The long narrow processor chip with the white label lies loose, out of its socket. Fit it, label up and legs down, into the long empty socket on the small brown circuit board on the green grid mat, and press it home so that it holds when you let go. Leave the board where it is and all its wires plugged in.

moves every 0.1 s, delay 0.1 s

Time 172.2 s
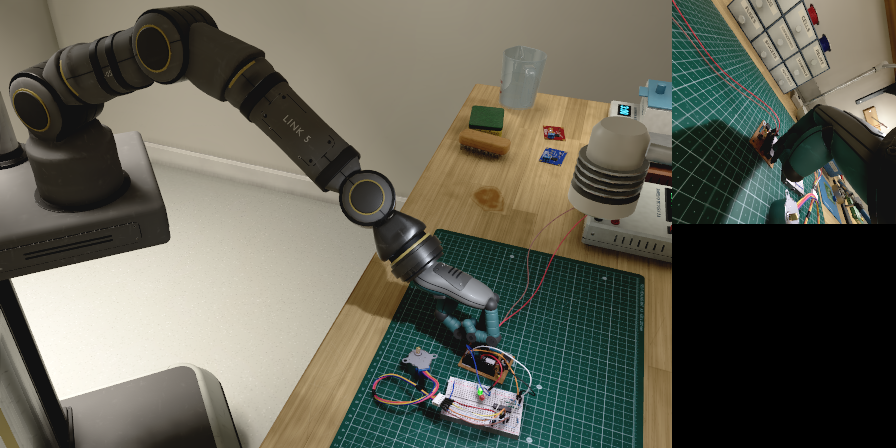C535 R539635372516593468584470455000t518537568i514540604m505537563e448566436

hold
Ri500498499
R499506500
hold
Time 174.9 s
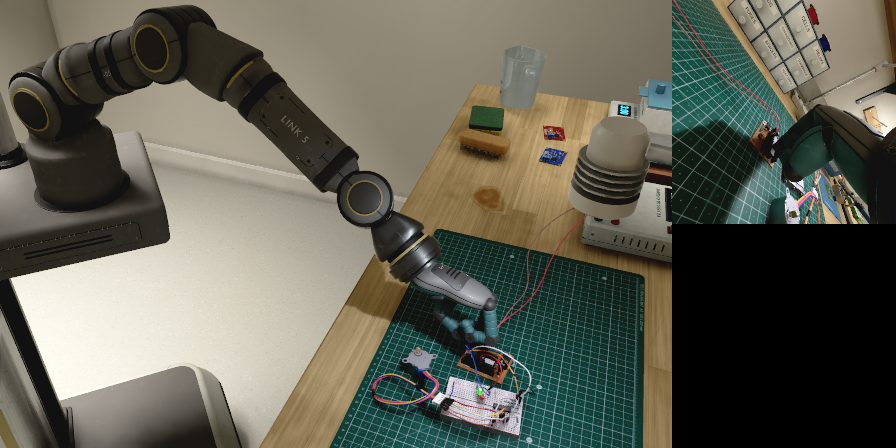C535 R538635372516593468584470455000t518537568i514541605m505537563e448566436

R499509498500502502500i499504500
Ri499504500
R499508498500502501500i499504500
Ri499504500
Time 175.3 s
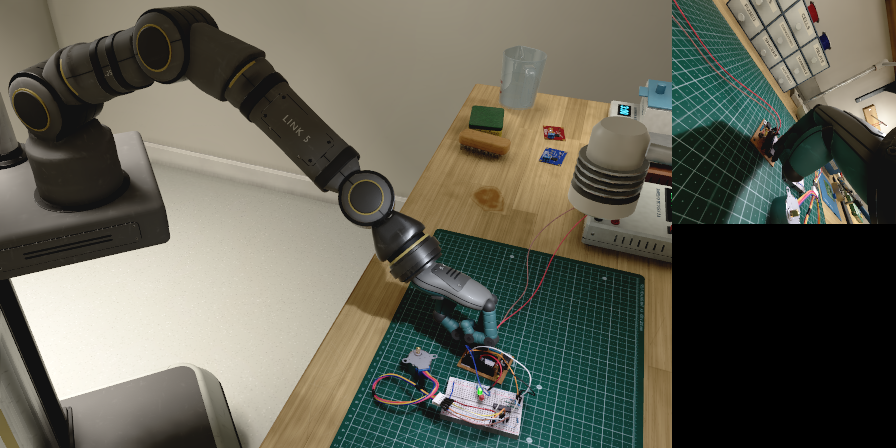C535 R538635372515593468583470454000t518537568i514542605m505537563e449566437

Ri499504500
R500508499i499504500
Ri499504500
Ri499504500
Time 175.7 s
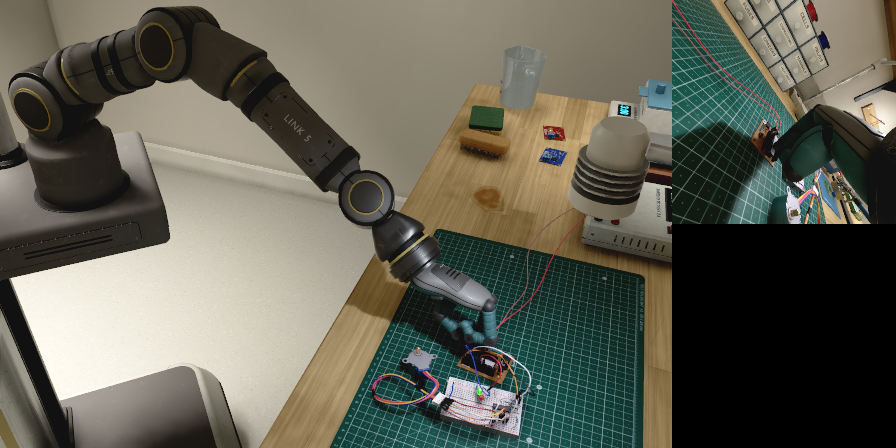C535 R538635372516593467583470453000t518537568i514543605m505537563e449566437

hold
Ri499503500
hold
R500507499
R500505499
R500503499
R501501500
R501500500
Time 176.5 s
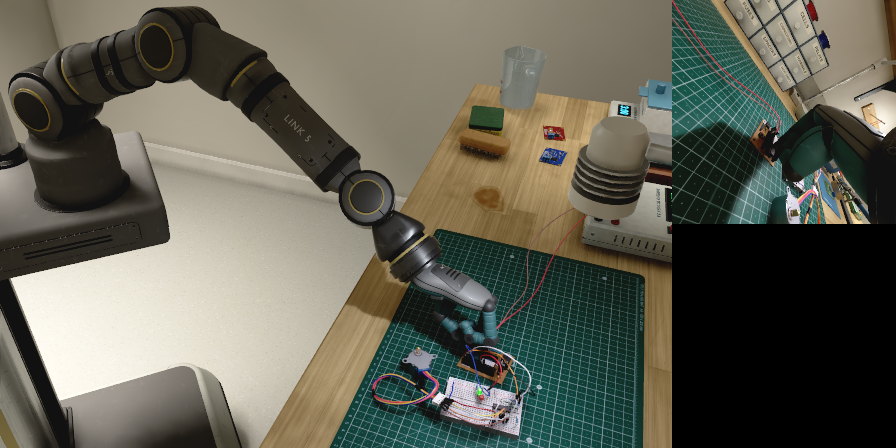C535 R538635372515593468583470453000t518537568i514543605m505537563e449566437

R501499500
hold
hold
R500499500
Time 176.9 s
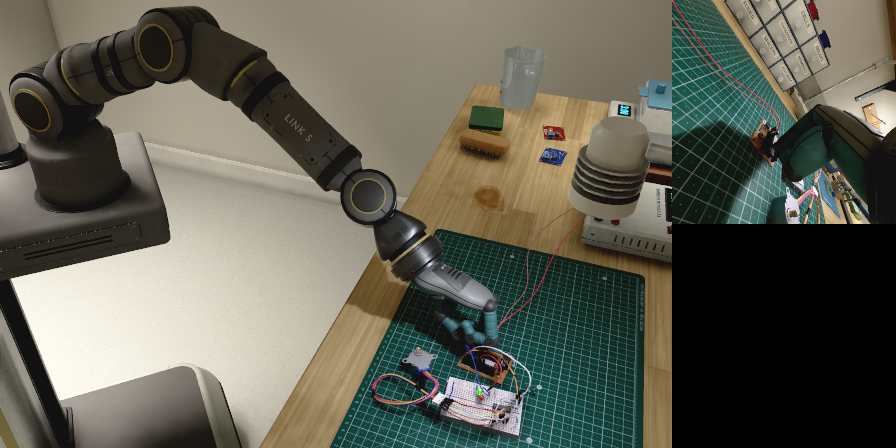C535 R538635372515594468583471453000t518537568i514542605m505537563e449566437

Ri499503500
R500499500
Ri500502500
Ri500499500
Ri500499500
Ri500499500
hold
